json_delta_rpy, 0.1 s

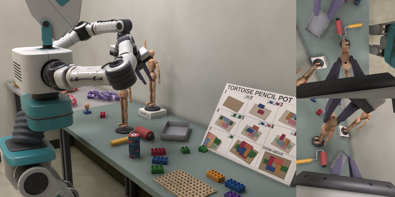R 467 -183 295, 60 37 -71, 80 -23 56, 23. L 422 -23 284, 0 13 -99, -100 -6 0, 37. Base. Camera -297 -1454 576, 50 83 -24, 85 -52 -1

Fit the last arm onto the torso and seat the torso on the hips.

{"left": {"position": {"x": -0.1, "y": 0.1, "z": 3.5}, "rotation": {"roll": -0.2, "pitch": -0.1, "yaw": 0.0}, "grip": 0.43}}
